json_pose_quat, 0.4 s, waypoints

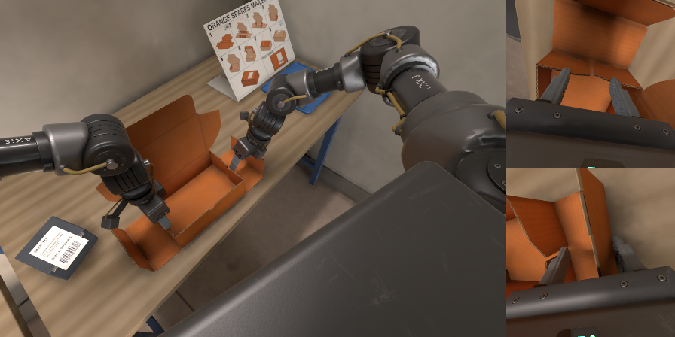R 538 -263 33, 18 35 -92, 22 -93 -31, 67. L 469 29 86, 1 1 -100, 97 26 1, 62. Base. Camera 108 -41 685, 49 -30 -82, -53 -85 0
{"right": {"position": [0.538, -0.263, 0.033], "rotation": [0.168, -0.975, -0.096, -0.110], "gripper": 0.067}, "left": {"position": [0.469, 0.029, 0.086], "rotation": [0.001, 0.607, 0.794, 0.007], "gripper": 0.062}, "base": [0.000, 0.000, 0.000]}

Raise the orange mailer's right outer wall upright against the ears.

{"right": {"position": [0.532, -0.235, 0.073], "rotation": [0.316, -0.942, -0.073, -0.090], "gripper": 0.096}, "left": {"position": [0.470, 0.031, 0.073], "rotation": [0.002, 0.606, 0.795, 0.004], "gripper": 0.064}, "base": [0.000, 0.000, 0.001]}
